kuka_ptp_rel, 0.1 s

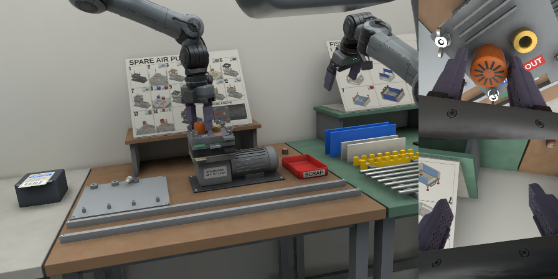R joints -19 1 5 138 -3 -82 -14, 416 -288 1135, 60 -8 -79, -17 96 -23, 94. L joints 84 43 -112 116 -68 -15 -65, 374 201 1049, 0 0 -100, -71 -70 0, 49. Torso joints 639. Base. Camera -669 340 1268, 96 -15 -24, -17 -98 -9

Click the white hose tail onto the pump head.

R: PTP_REL {A1 -0.12, A2 0.16, A3 -0.16, A4 0.03, A5 0.03, A6 0.04, A7 0.22}
L: PTP_REL {A1 1.00, A2 2.82, A3 0.52, A4 2.78, A5 0.26, A6 -1.37, A7 0.59}
